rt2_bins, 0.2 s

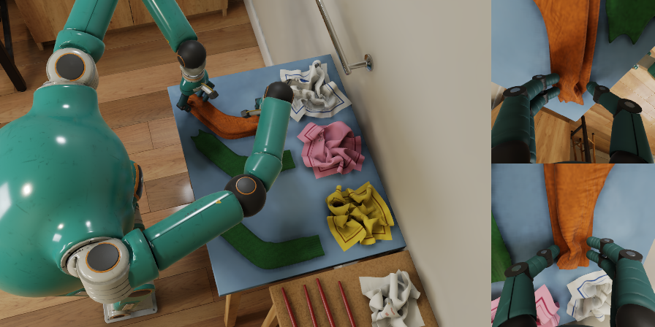R 550 165 786, 0 23 -97, -1 97 23, 40, tips 0 -29 146, 12 28 146, -12 28 146. L 370 276 787, 0 0 -100, -85 -52 0, 40, tips 0 29 146, 12 -28 146, -12 -28 146. Base. Camera 228 -532 2180, 15 38 -91, 96 -26 5

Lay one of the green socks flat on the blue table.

0 128 127 128 128 128 128 174 128 128 128 128 128 128 128 128 128 128 129 129 128 128 128 173 128 128 128 128 128 128 128 128 128 128 128 128
